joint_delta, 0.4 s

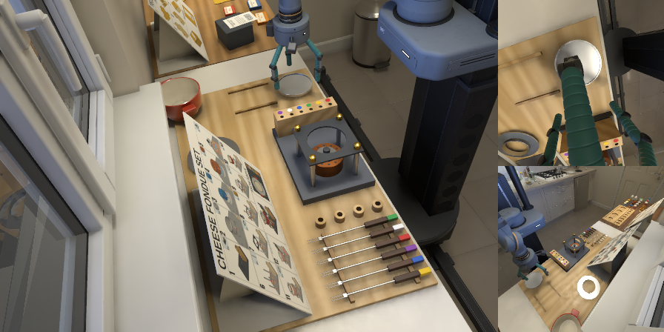R joints 62 -70 30 136 -3 16 68, 394 -100 887, 0 0 -100, -91 -42 0, 128. Torso joints 793. Base. Camera 694 929 1662, -7 -68 -73, -96 24 -13

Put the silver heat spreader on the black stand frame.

R588488594483506411464500 T502
